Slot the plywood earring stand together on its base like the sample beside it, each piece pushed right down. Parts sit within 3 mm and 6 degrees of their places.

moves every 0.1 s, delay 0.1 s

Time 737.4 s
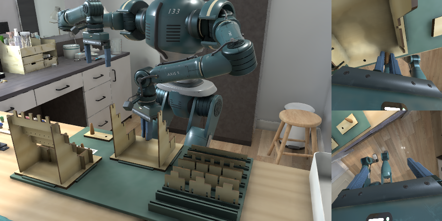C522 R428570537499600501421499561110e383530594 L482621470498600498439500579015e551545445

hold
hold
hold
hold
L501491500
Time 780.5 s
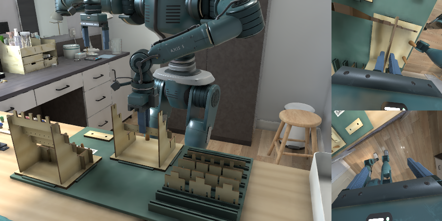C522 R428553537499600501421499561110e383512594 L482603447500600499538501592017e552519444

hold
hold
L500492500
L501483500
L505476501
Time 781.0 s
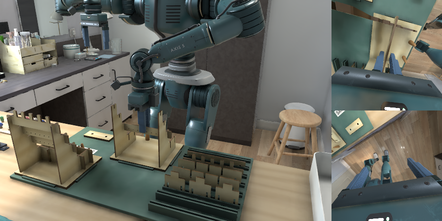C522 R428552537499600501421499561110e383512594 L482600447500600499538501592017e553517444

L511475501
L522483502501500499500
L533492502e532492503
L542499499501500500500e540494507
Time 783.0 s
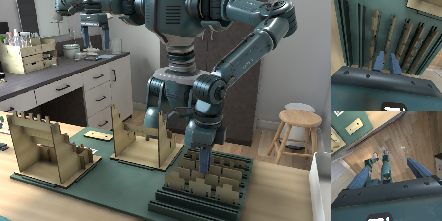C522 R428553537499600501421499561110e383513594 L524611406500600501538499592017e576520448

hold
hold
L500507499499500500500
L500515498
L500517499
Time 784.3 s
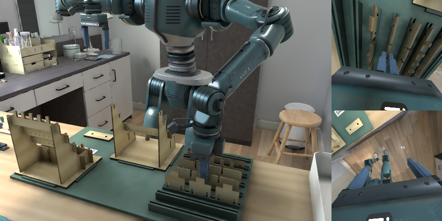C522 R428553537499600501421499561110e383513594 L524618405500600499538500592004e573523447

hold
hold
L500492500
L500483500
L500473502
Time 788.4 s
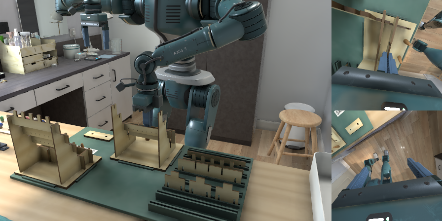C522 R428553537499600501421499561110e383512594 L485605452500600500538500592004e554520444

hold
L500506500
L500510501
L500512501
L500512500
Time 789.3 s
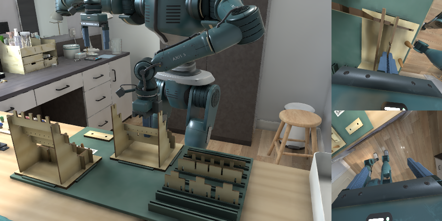C522 R428553537499600501421499561110e383512594 L484611453500600500538500592004e552523444

hold
hold
L500502500
hold
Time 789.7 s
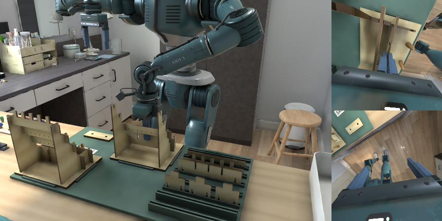C522 R428553537499600501421499561110e383512594 L484613453500600500538500592004e552524444

hold
L501505500
L501508500
L501510500
L501510500
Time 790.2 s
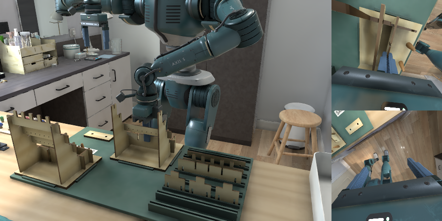C522 R428553537499600501421499561110e383512594 L484615453499600500538500592004e552525445

L501509500
L501507500
L501506500
hold
hold
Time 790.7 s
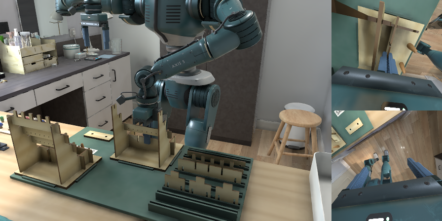C522 R428553537499600501421499561110e383512594 L484616453499600500538501592004e551526445

L501503500
L501501500501500499510
L501500500
hold
hold
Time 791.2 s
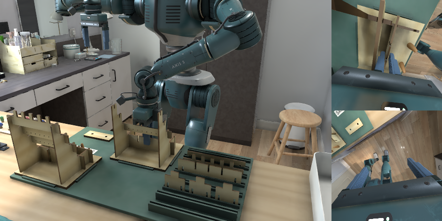C522 R428553537499600501421499561110e383512594 L485616453500600500538500592014e551526445

hold
L500500501
L501500501
L501500501
hold
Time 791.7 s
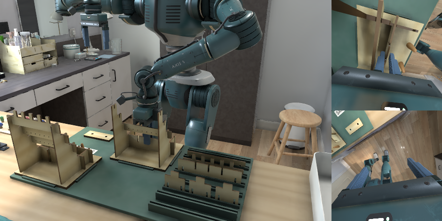C522 R428553537499600501421499561110e383512594 L485616453500600500538499592014e551526445

hold
L500492500e501493499
L500482500e503488498
L500472500e505486498
L500466501e508483498
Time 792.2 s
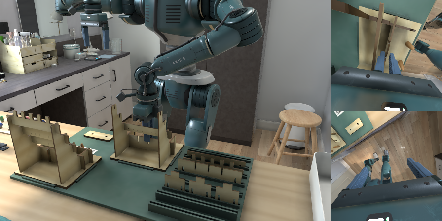C522 R428553537499600501421499561110e383512594 L485611453500600500538500592014e553522444

L500463500e509480498
L503463500500500500500
L510467499
L519474497500500500503
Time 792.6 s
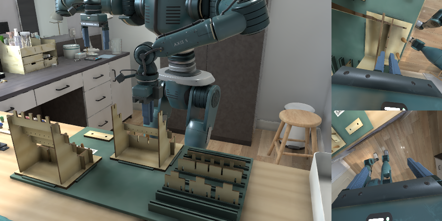C522 R428553537499600501421499561110e383513594 L486594453500600500538500592014e558514444

L531485494
L541495491
L544503485
L543509477e538500513
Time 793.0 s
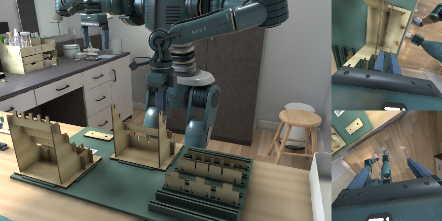C522 R428553537499600501421499561110e383513594 L501589450500600500538500592017e576513447

L536515469e527501511
L530519463e518503508
L527521461
L525520460499500500500
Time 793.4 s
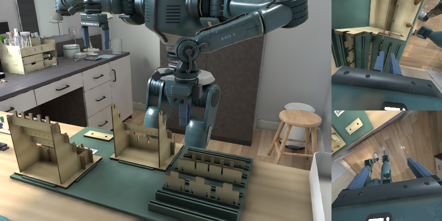C522 R428553537499600501421499561110e383512594 L516596435500600500538500592017e585514451

L524519461
L523518464
L517516472
L512515481
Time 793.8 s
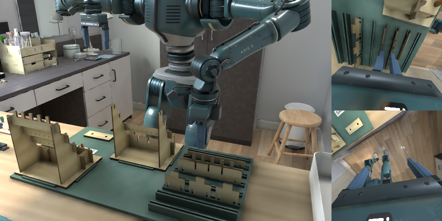C522 R428553537499600501421499561110e383512594 L527604419500600500538500592017e586517452

L506515490
L501514497
L500509500
L500503500
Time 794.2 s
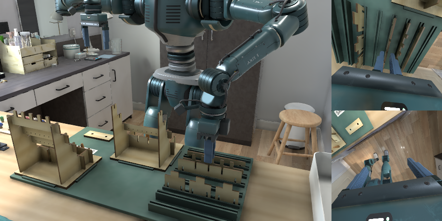C522 R428553537499600501421499561110e383512594 L529611415500600500539500592017e584519451

hold
hold
hold
L499508500
L498515500
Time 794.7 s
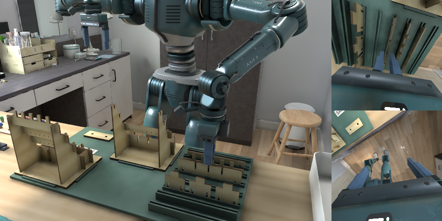C522 R428553537499600501421499561110e383512594 L528612415500600499538501592017e584519451

L499517500e492504497
L499514500e494502498
L500508500
hold
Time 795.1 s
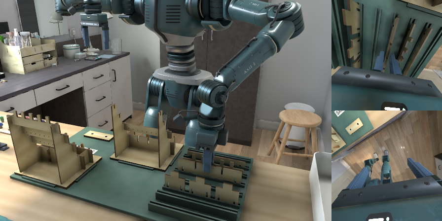C522 R428553537499600501421499561110e383512594 L528618415500600499539500592017e581521450

L501500500
L501500500500500500484
L500500500
hold
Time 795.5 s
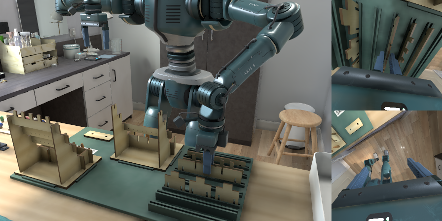C522 R428553537499600501421499561110e383512594 L528618415500600500539500592009e581521450

hold
hold
hold
L500491500
L500481500
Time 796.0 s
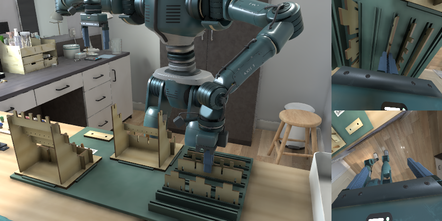C522 R428553537499600501421499561110e383512594 L528618415500600500539500592004e582520450

L500470502
L501465506
L501468515
L501476526
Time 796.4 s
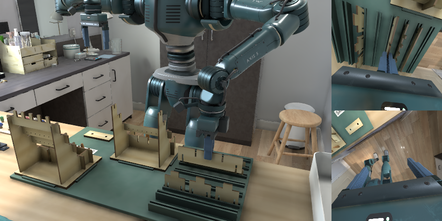C522 R428553537499600501421499561110e383512594 L528604417500600499538501592004e588516453

L501487539
L499495547501500500500
L489499548e504498502
L476500544e489499493
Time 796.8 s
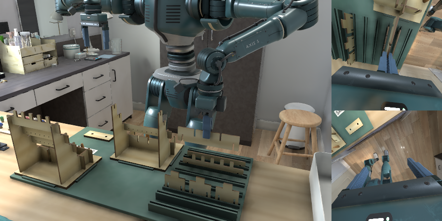C522 R428553537499600501421499561110e383512594 L528599435500600500538500592004e594515456

L463499535e473500484
L456499529
L452498525
L452498524
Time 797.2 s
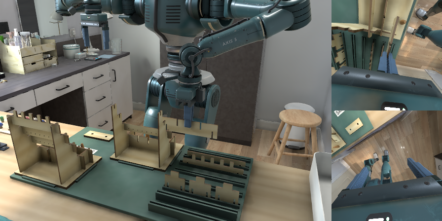C522 R428553537499600501421499561110e383512594 L511599450500600500538500592004e579515449

L455498522
L459499520
L469502515
L480505510e477501497
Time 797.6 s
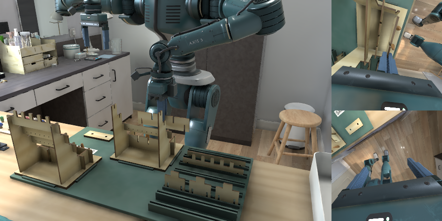C522 R428553537499600501421499561110e383512594 L492598460500600500538500592004e560518444

L490510504
L496513501
L499509500
hold
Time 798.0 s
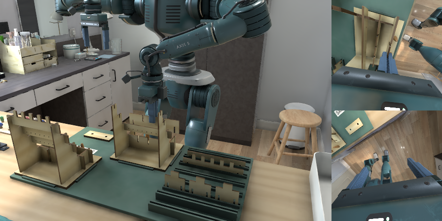C522 R428553537499600501421499561110e383512594 L488603461500600500538500592004e556519444

hold
L501500500
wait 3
L500501500
L500502500
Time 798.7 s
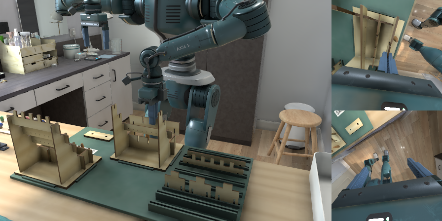C522 R428553537499600501421499561110e383512594 L489603461500600500538500592004e557519444

L500503499
L500503499
L500505500
L500507500
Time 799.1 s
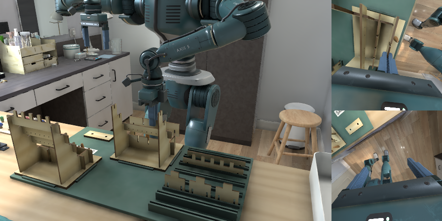C522 R428553537499600501421499561110e383512594 L489605461500600500539500592004e556520444

L500505500
hold
hold
L500506500
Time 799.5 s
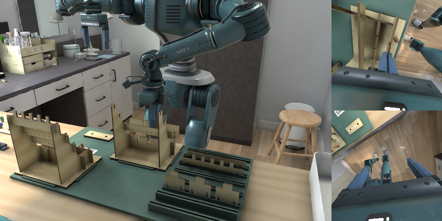C522 R428553537499600501421499561110e383512594 L489606461500600500538500592004e556521444

L500510501
L499511501
L499511501501500500500
L499511500
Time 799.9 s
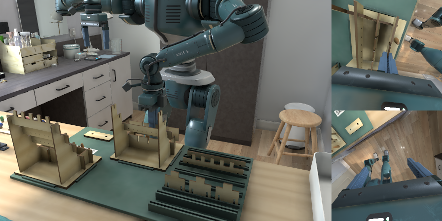C522 R428553537499600501421499561110e383512594 L488609461500600500538500592004e555523444

L500510500
L500510500
L500509500
L500507500
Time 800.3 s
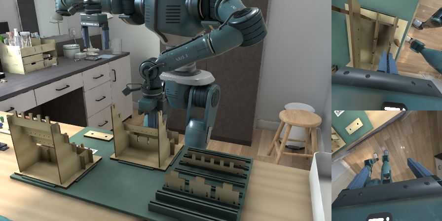C522 R428553537499600501421499561110e383512594 L488612462499600501538499592004e554524445

hold
hold
hold
hold
L500505500
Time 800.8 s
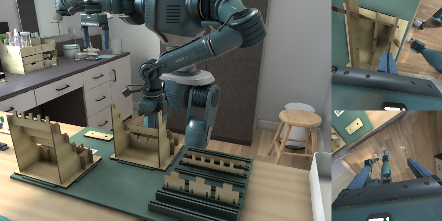C522 R428553537499600501421499561110e383512594 L488613462499600501538499592004e554525445

L501508500
L500509500
L500509500
L501508500
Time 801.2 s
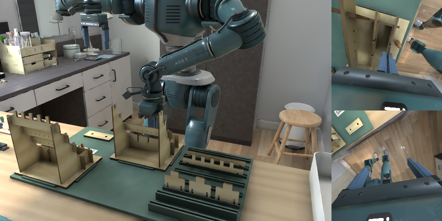C522 R428553537499600501421499561110e383512594 L488615462500600501538499592004e554526445

L501507500
L501506500
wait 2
L501503500
L501501500500500499514
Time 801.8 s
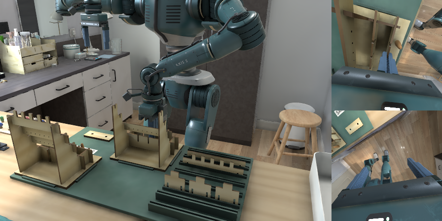C522 R428553537499600501421499561110e383512594 L488616462499600501538500592004e554527445

L501500500
hold
hold
hold
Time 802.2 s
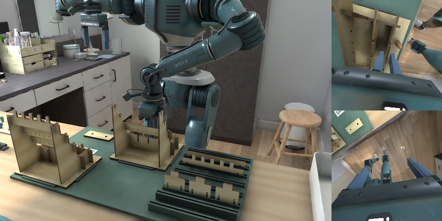C522 R428553537499600501421499561110e383512594 L488616462500600501538499592018e554527445

L500500500
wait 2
L500492500
L500482500
L500472500e504484498
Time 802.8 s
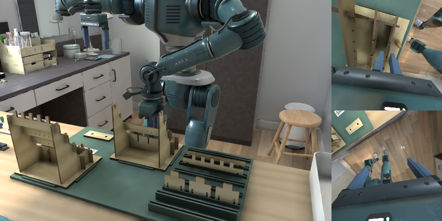C522 R428553537499600501421499561110e383512594 L488612462500600501538499592018e555525445

L499465498e504481498
L493463492e501480498
L488466485e498483498
L483474478
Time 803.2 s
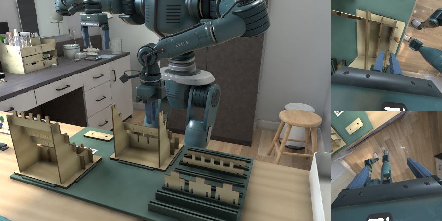C522 R428553537499600501421499561110e383513594 L485597458500600501538500592018e555516444

L480483476
L483492480
L489500486499500500500
L495508493
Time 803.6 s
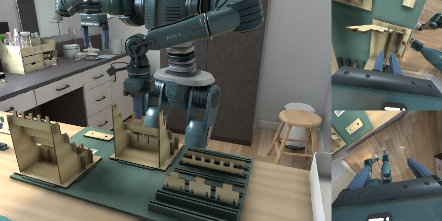C522 R428552537499600501421499561110e383513594 L478593449500600500538500592018e550515443

L499512497
L500509500
hold
hold
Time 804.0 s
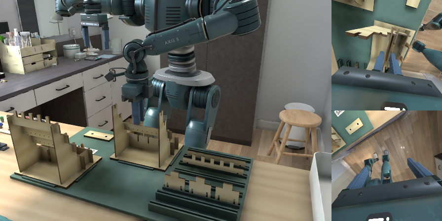C522 R428553537499600501421499561110e383513594 L478596449500600500538500592018e550517444

L500500500
L500501499
L500506500
L500511500
L500512500
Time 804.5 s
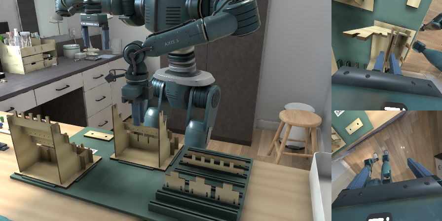C522 R428553537499600501421499561110e383513594 L478599449500600500538500592018e549518444

L500511500
L500506500
hold
L500500500
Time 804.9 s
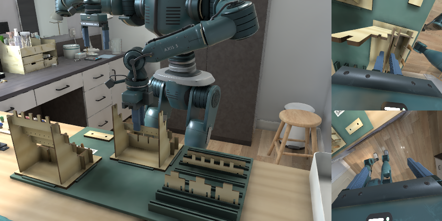C522 R428553537499600501421499561110e383513594 L478601449500600500538500592018e549520444

L500500500500500500483
hold
hold
hold
hold
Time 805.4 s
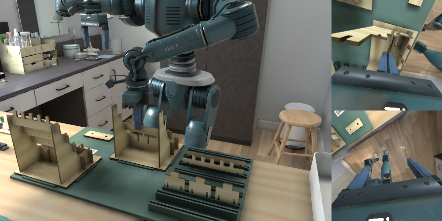C522 R428553537499600501421499561110e383513594 L478601449500600500538500592003e549520444

hold
L500502500
L500504500500500499500
L500506500
L501507500500500499500
hold
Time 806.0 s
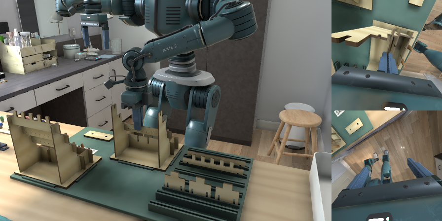C522 R428553537499600501421499561110e383513594 L478602449501600499538500592003e547520444

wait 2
L502503500
L502501500501500499514
L502500500
L501500500
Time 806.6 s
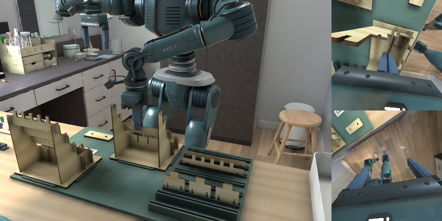C522 R428553537499600501421499561110e383513594 L478602449502600500538499592010e548520444

hold
hold
hold
L500491500
